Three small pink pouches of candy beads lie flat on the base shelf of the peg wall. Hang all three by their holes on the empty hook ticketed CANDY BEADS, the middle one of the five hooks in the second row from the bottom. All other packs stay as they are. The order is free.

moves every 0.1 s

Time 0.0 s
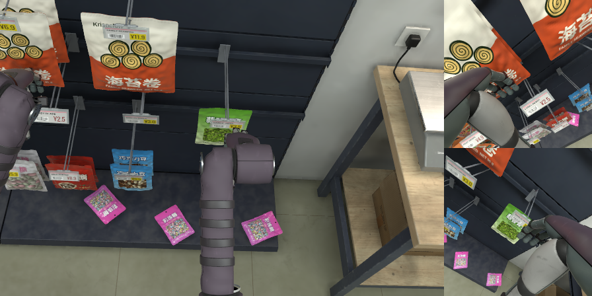C558 R538745385500600500498500600114t515476637i521609641m504609641r487610636l472611618e528739282 L420730406500600500502500400114t515524637i521391641m504391640r487390636l472389618e403742319

R499499499 L499499499
E501491
E504473
E508455
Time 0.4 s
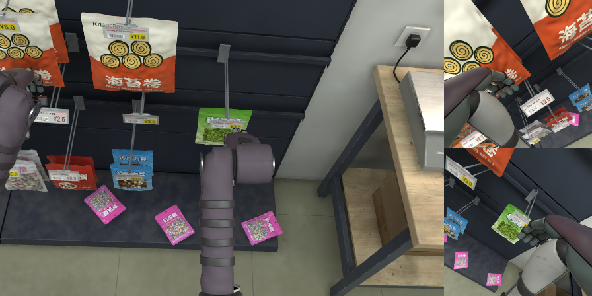C558 R537745385500600500498500600114t515476637i521609641m504609641r487610636l472611618e528739282 L420730406500600500502500400114t515524637i521391641m504391640r487390636l472389618e403742319

E508452
hold
hold
hold
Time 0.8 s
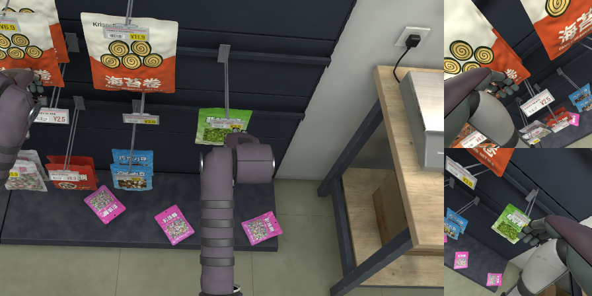C558 R537745385500600500498500600114t515476637i521609641m504609641r487610636l472611618e528739282 L420730406500600500502500400114t515524637i521391641m504391640r487390636l472389618e403742319

hold
hold
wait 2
L500499487
L500499475
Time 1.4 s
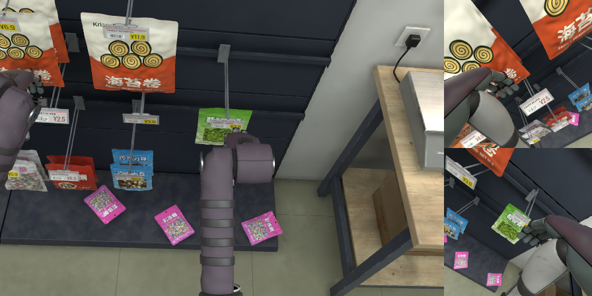C558 R537745385500600500498500600114t515476637i521609641m504609641r487610636l472611618e528739282 L420730404500600500502500400114t515524637i521391641m504391640r487390636l472389618e402742318

L500499460
L500500453
L500500455
L499500462
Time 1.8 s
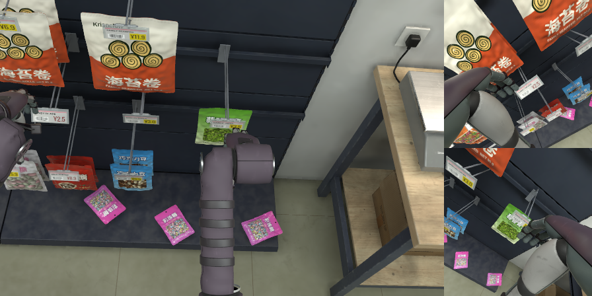C558 R537745385500600500498500600114t515476637i521609641m504609641r487610636l472611618e528739282 L420730389500600500502500400114t515524637i521391641m504391640r487390636l472389618e391738302

L500499477
L500499489
hold
hold
hold
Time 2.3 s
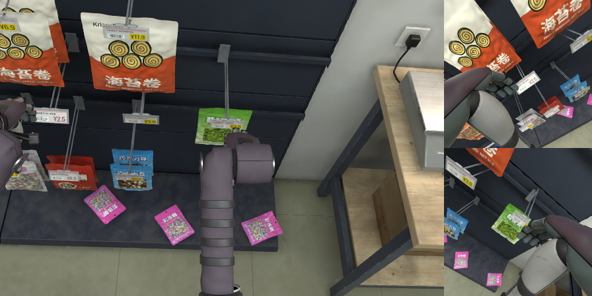C558 R537745385500600500498500600114t515476637i521609641m504609641r487610636l472611618e528739282 L420730385500600500502500400114t515524637i521391641m504391640r487390636l472389618e388737298

hold
hold
L499499498
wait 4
R500502499e500503500 L499502498e500503500
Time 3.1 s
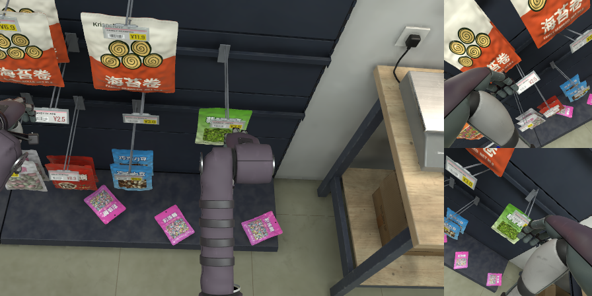C558 R537745385500600500498500600114t515476637i521609641m504609641r487610636l472611618e528739282 L420730385500600500502500400114t515524637i521391641m504391640r487390636l472389618e388737298

R500508499e500508500 L500507499e500508500
R500515499e500516500 L500514499e500516500
R500521499e500521499 L500521499e500521500
R499527499e500524498 L499527499e497524497
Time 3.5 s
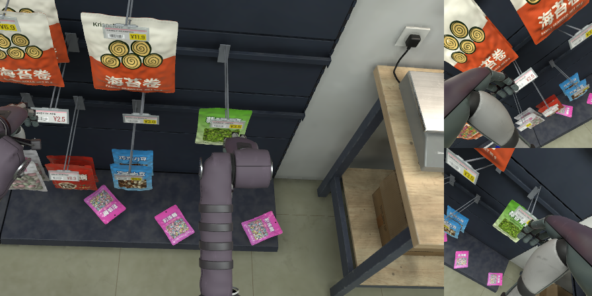C558 R538751385500600500498500600114t515476637i521609641m504609641r487610636l472611618e528743282 L420736385500600500502500400114t515524637i521391641m504391640r487390636l472389618e388742297

R499529499e500525497 L499529499e496525496
R499527499e500525498 L499527499e498525497
R500524499e500525499 L500525499e499525499
R500523499e500524500 L500524499e500525500
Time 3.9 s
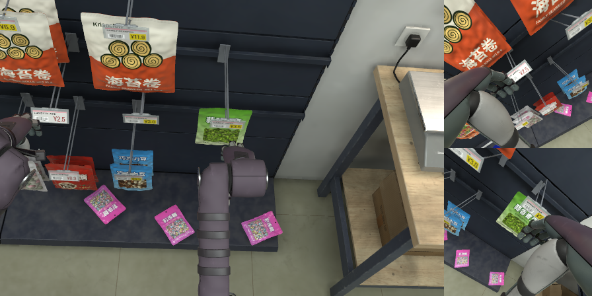C558 R537761385500600500498500600114t515476637i521609641m504609641r487610636l472611618e528752281 L420746384500600500502500400114t515524637i521391641m504391640r487390636l472389618e387751296

R500524499e500524500 L499524499e499525500
R499524499e500524499 L499525499e500525499
R500523499e500525500 L499523499e501525500
R500523499e500525500 L500523499e501525501
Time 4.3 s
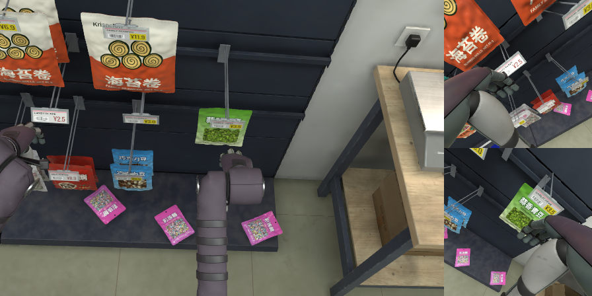C558 R537770385500600500498500600114t515476637i521609641m504609641r487610636l472611618e528761281 L420755384500600500502500400114t515524637i521391641m504391640r487390636l472389618e386760296

R500523499e500525501 L500523499e501525501
R499524499e500525500 L500525499e500525500
R499524499e500525500 L500525499e499525499
R500524499e500525500 L500524499e499525500
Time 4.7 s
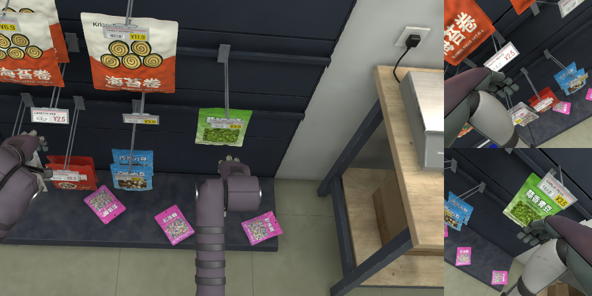C558 R537779385500600500498500600114t515476637i521609641m504609641r487610636l472611618e528770281 L420764384500600500502500400114t515524637i521391641m504391640r487390636l472389618e387769296

R500523499e500525500 L499523499e500525500
R500523499e500525500 L499523499e501525500
R499521499e500525502 L500521499e502525502
R499516499e500523504 L500516499e504523505
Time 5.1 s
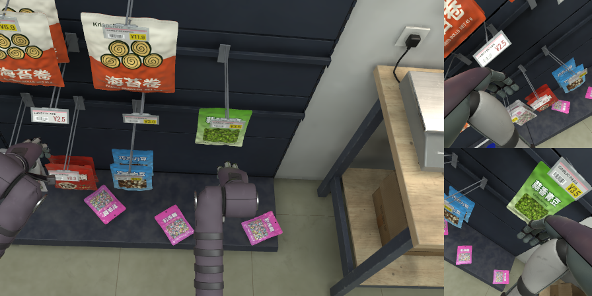C558 R537788385500600500498500600114t515476637i521609641m504609641r487610636l472611618e528779281 L420772384500600500502500400114t515524637i521391641m504391640r487390636l472389618e387778297

R499509500e500515504 L500509500e504515504
R500503500
hold
hold
hold
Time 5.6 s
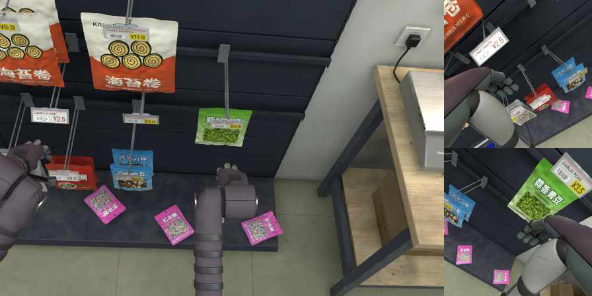C558 R537789385500600500498500600114t515476637i521609641m504609641r487610636l472611618e528783282 L420774385500600500502500400114t515524637i521391641m504391640r487390636l472389618e388781298

hold
R506508504500501501500t500506502i500493500m500493500r500493500l501495503 L496500490
R513519510499502503500t500511502i500488500m500488500r500488500l501490503 L492500480500499500500
R523535519498504505500i500488500m500488500r500488500l500490502 L487499466500498500500
R530546526497506506500t500513500i500488500m500488500r500488500l500489500 L484500458500497500500
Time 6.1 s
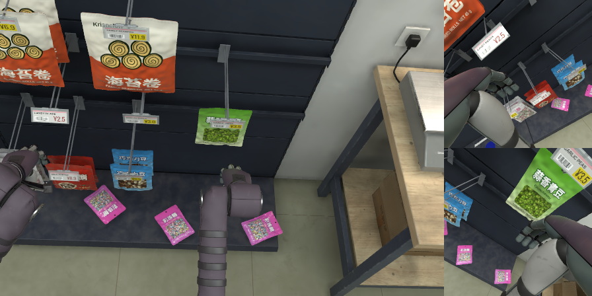C558 R541795388497600499500501600097t515486640i521598641m504598641r488598636l473601621e529783284 L418774379500600500503500400114t515524637i521391641m504391640r487390636l472389618e384781293

R534554529498507506500t500512500i500488500m500488500r500488500l500490499 L483500452500496500500
R535556530498507507500t500512500i500488500m500488500r500488500l500490499 L483500450500496500500
R535557529499507507500t500512500i500488500m500488500r500488500l500489500 L484499448500496500500
R535558529499508506500t500512500i500488500m500488500r500488500l500488500 L485499450500497500500
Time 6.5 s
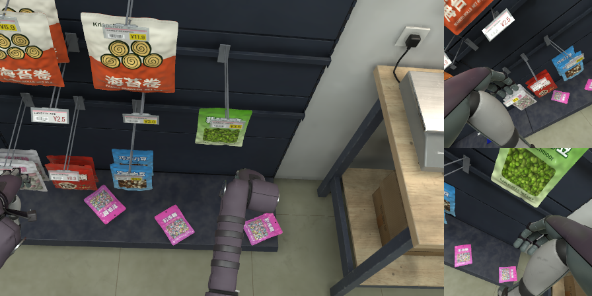C558 R553815399488599496508505600065t515502640i521582641m504582641r488583636l473586621e531784292 L412774361500600500508500400114t515524637i521391641m504391640r487390636l472389618e375784280

R533559528499508505500t500510500i500488500m500488500r500488500l500488500 L488499457
R532559528499508505500t500507500i500494500m500489500r500490500l500489500 L491500467499498500500
R531559527499509504500t500505500i500495500m500495500r500495500l500495500 L495500481
R530560527499509504500t500505500i500496500m500497500r500497500l500497500
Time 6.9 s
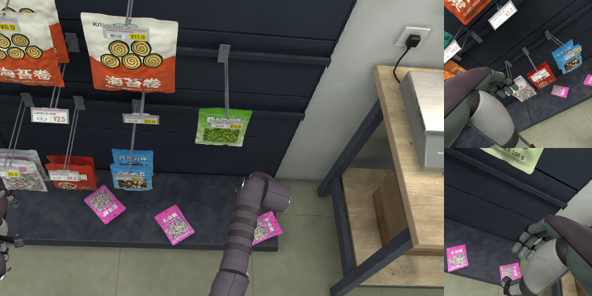C558 R565837410481598495518508598041t515513640i521570641m504568641r488569636l473572621e535787303 L408774348500600500511500401114t515524637i521391641m504391640r487390636l472389618e369786273

R528561526499510503500t500498499i500496499m500498499r500499500
R528562526500510503500t501512498i500489497m500494498
R527562525500510502500t500504500i500498500m500499500l500499500
R527562524500510502500t501515498i500494499m500497500
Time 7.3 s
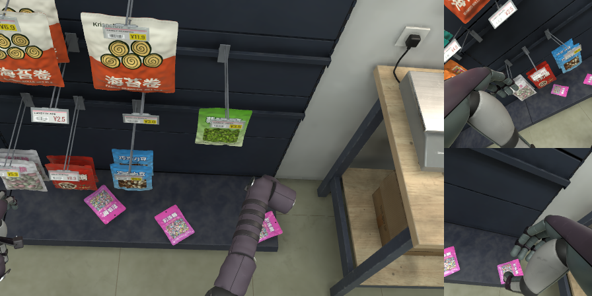C558 R575859419476597497529511595027t516521639i521562639m504564639r488568636l473571621e540794315 L408774348500600500511500401114t515524637i521391641m504391640r487390636l472389618e369786273

R525562523499511501500t499495501i500506502m500503501
R524563523499511500500i500505501
R523564523499512499500t499492501
R522565522500512499500
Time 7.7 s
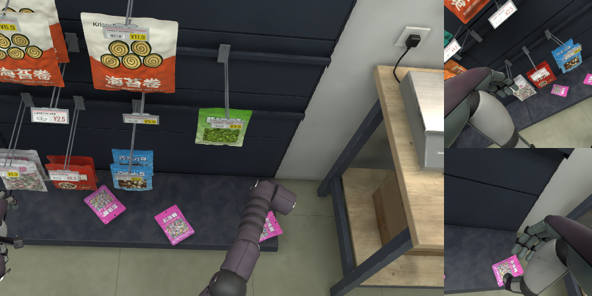C558 R584883428475597498542513590035t515517640i521567641m504567640r488568636l473571621e544803328 L408774348500600500511500401114t515524637i521391641m504391640r487390636l472389618e369786273

R520565521500512499500
R520565520499513498500
R519565519498513497500
R517566518498514496500
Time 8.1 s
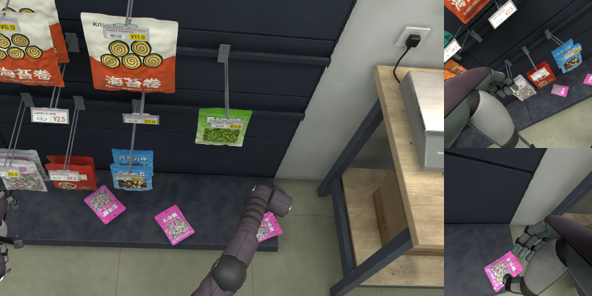C558 R592907436476597500556514582035t515517639i521567641m504567640r488568636l473571621e546816342 L408774348500600500511500401114t515524637i521391641m504391640r487390636l472389618e369786273

R516566517499514495500
R515567516498514494500
R513568515498514494500
R512569513498515493500
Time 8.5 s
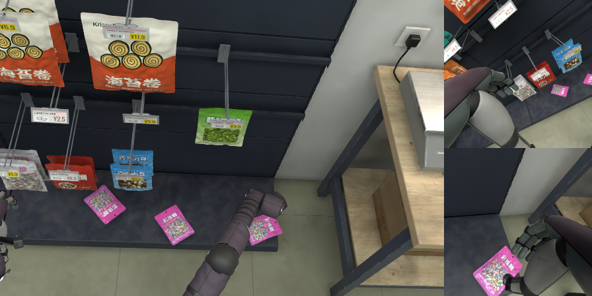C558 R598932441481598501570513570035t515517639i521567641m504567640r488568636l473571621e542833355 L408774348500600500511500401114t515524637i521391641m504391640r487390636l472389618e369786273

R510569511498516492500
R509569510498516491500
R506569508498516490500
R505567505498515490500
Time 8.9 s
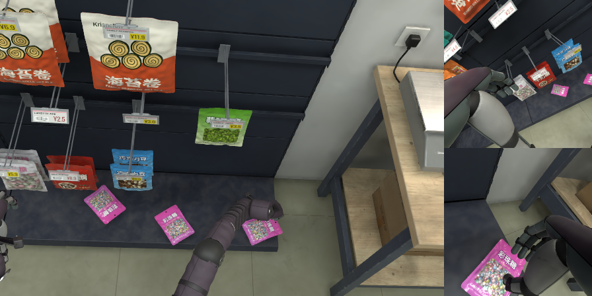C558 R603958444490600500583508555035t515517639i521567641m504567640r488568636l473571621e534857367 L408774348500600500511500401114t515524637i521391641m504391640r487390636l472389618e369786273

R501556503499513491500
R500542502500509493500
R499523501501505495500
hold
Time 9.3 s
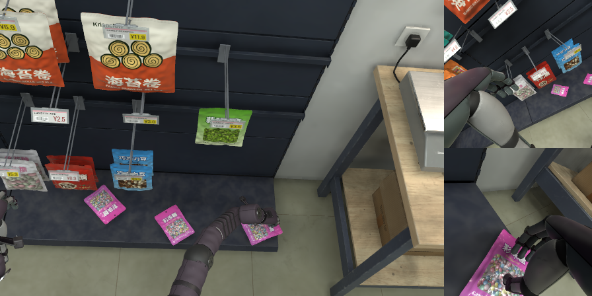C558 R603975445499600500590501544035t515517639i521567641m504567640r488568636l473571621e528878369 L408774348500600500511500401114t515524637i521391641m504391640r487390636l472389618e369786273

hold
hold
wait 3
R500498500
R500497499
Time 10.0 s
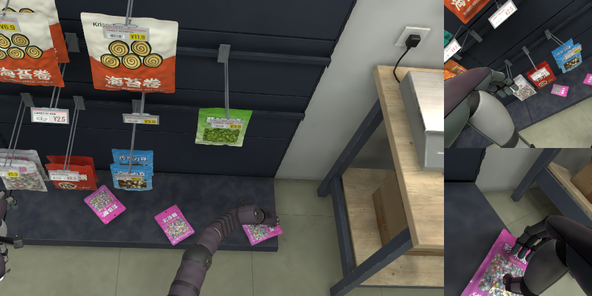C558 R603975445500600500590500543035t515517639i521567641m504567640r488568636l473571621e527878369 L408774348500600500511500401114t515524637i521391641m504391640r487390636l472389618e369786273

hold
hold
R500499500
hold
R500501500
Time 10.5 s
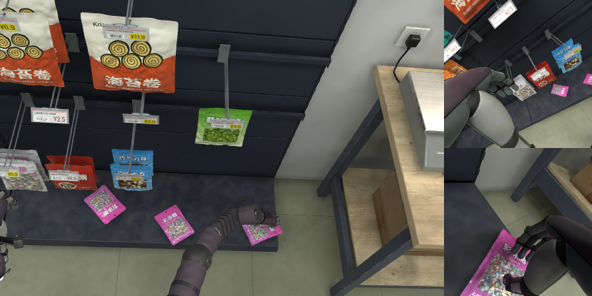C558 R603975445500600500590500543035t515517639i521567641m504567640r488568636l473571621e527878369 L408774348500600500511500401114t515524637i521391641m504391640r487390636l472389618e369786273

R499511499500501500500
R499521499
R500523499
R500517500500500500500
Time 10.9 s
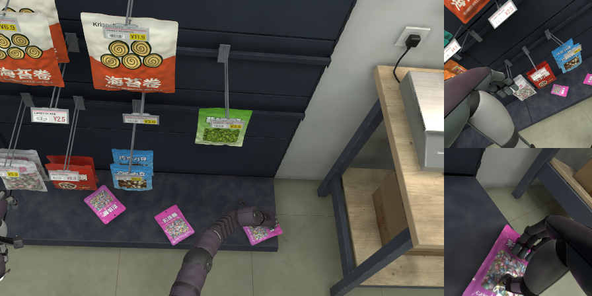C558 R603981445500600500590500543035t515517639i521567641m504567640r488568636l473571621e529884367 L408774348500600500511500401114t515524637i521391641m504391640r487390636l472389618e369786273

R500512500
R499510499500501500500
R495508497500504500500
R489505495500509500500
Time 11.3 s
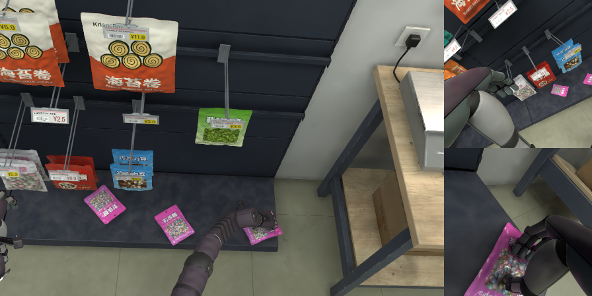C558 R603984445500600500591500541034t514518639i521567640m504567640r488568636l473571621e529889366 L408774348500600500511500401114t515524637i521391641m504391640r487390636l472389618e369786273

R480504492500517500500t501498501
R474503488500523500500
R471503486499526500500t501495501
R470502485499527500500t501494501m500501501
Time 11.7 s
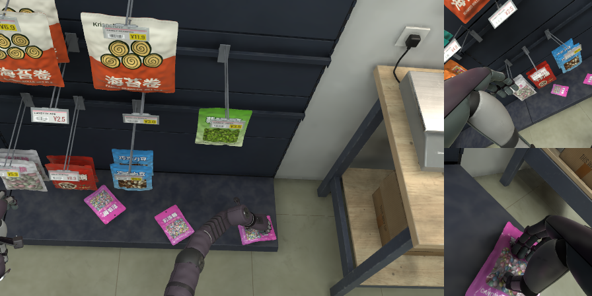C558 R596984442500600500598500518033t515520639i521568640m504567640r488568636l473571621e521887369 L408774348500600500511500401114t515524637i521391641m504391640r487390636l472389618e369786273

R470502484499527500500
R470502483499527500500t500493501
R471503482499528500500
R472502481499527500500
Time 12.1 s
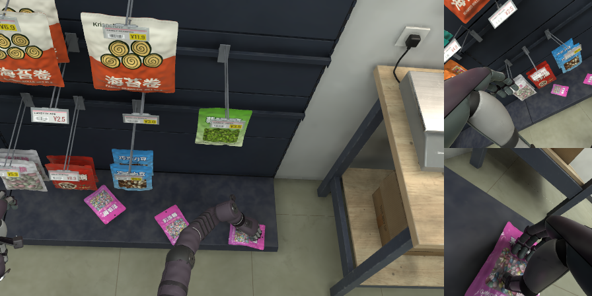C558 R586984437500600500599500485034t516518640i521567640m504568641r488568636l473571621e513887370 L408774348500600500511500401114t515524637i521391641m504391640r487390636l472389618e369786273

R475502483500523500500t499493500
R480502486499517500500t499490500i500503501m500503500r500503500l500503500
R488502491499510501500t498490500i500504501m500504500
R494500495499505501500t498489500i500507500m499506500r500506500l500504500
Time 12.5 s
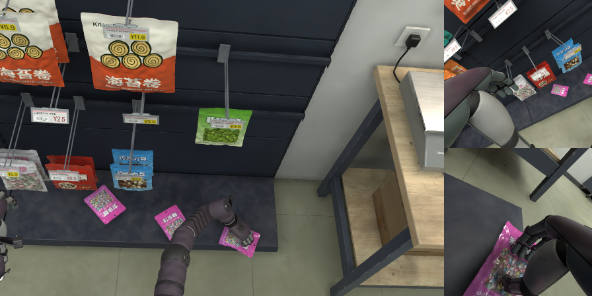C558 R579984432501600500593499462039t516515639i521569641m504569640r488570636l473573621e510886371 L408774348500600500511500401114t515524637i521391641m504391640r487390636l472389618e369786273

R497495498t498489500i500506500m499506500r500505500
R498488499i500505500r500504500
R499480500t500500501i500496499m500498499r500493500l500493500
R500476500t501518499i499488498m501492499l500493500
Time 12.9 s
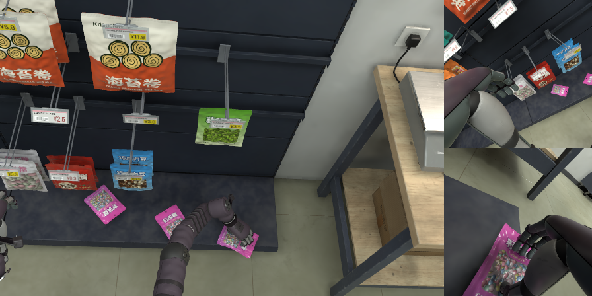C558 R578981432500600500592500461053t514505640i521573641m503574640r488573636l473573621e509883372 L408774348500600500511500401114t515524637i521391641m504391640r487390636l472389618e369786273

R500482499t503534494i499481495m501489497r500493500
Rt500499500i500504501m500502501r500505500l500506500
hold
R500498500
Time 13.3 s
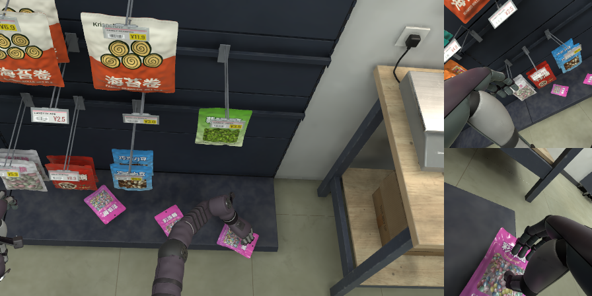C558 R578977431500600500592500461038t515517640i521569640m504571640r488572636l473574621e507879372 L408774348500600500511500401114t515524637i521391641m504391640r487390636l472389618e369786273

Rt500495500
R500498499501501500500t500502500i500499500m500499500r500497500l500498500
R502494493505510502500t501508499i500497499m500498499
R504489487510519504500t500501500i500499500m500499500l500498500
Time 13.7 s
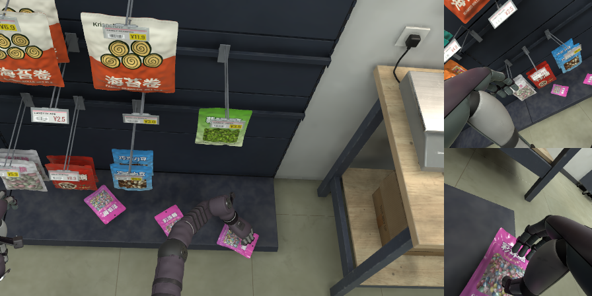C558 R578976431499600501591501458041t515515640i521570640m504571640r488571636l473574621e507878373 L408774348500600500511500401114t515524637i521391641m504391640r487390636l472389618e369786273

R505488482513526506500t500507499i500496499m500498499
R504491480514529506500t500498500i500499500m500499500
R504495478514530506500
R504497478514530507500
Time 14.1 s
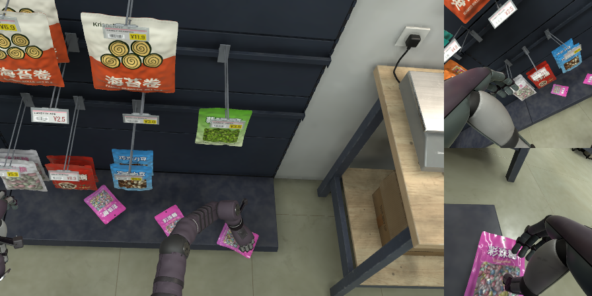C558 R580973425496598520571517431038t515516639i521568640m504570640r488570636l473573621e509868373 L408774348500600500511500401114t515524637i521391641m504391640r487390636l472389618e369786273

R504498478513529507500
R504498478513529507500
R504499476513529507500
R504501475512530507500
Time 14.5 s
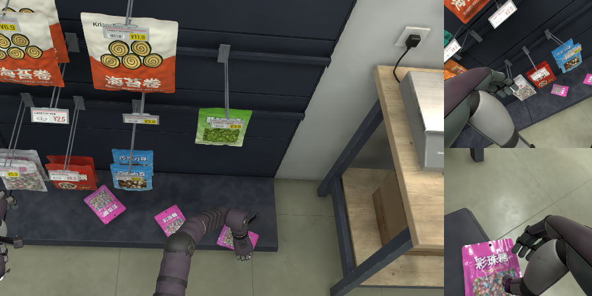C558 R581973418498593538540535415039t515515639i521569640m504570640r488570636l473573621e513859372 L408774348500600499511499401114t515524637i521391641m504391640r487390636l472389618e369786273

R504503474511530507500
R504505475510530507500
R504508475511530506500
R503512475512529506500
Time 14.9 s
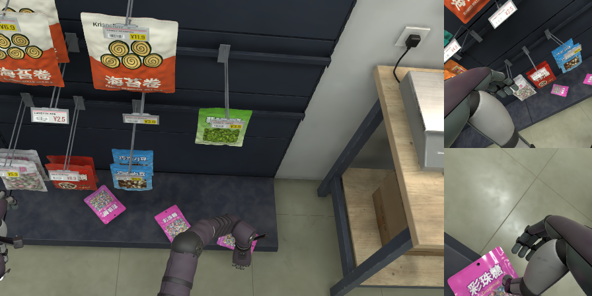C558 R583974410507587549503549413039t515515639i521569640m504570640r488570636l473573621e518853371 L408774348500600500511500401114t515524637i521391641m504391640r487390636l472389618e369786273

R502517479516525505500
R501522484520520503500
R500527490522512499500
R499528493522505496500
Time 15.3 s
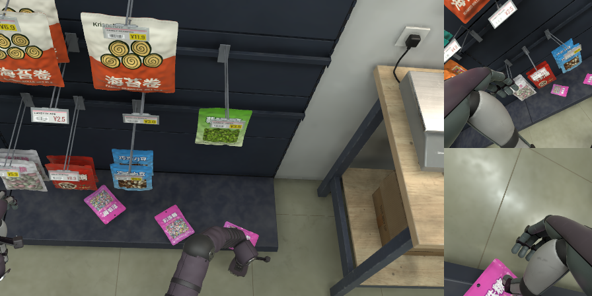C558 R585982404519574565479568429039t515515639i521569640m504570640r488570636l473573621e529850367 L408774348500600500511500401114t515524637i521391641m504391640r487390636l472389618e369786273

R499523496517500495500
R500515497512499495500
R500507500
R500502499503499499500
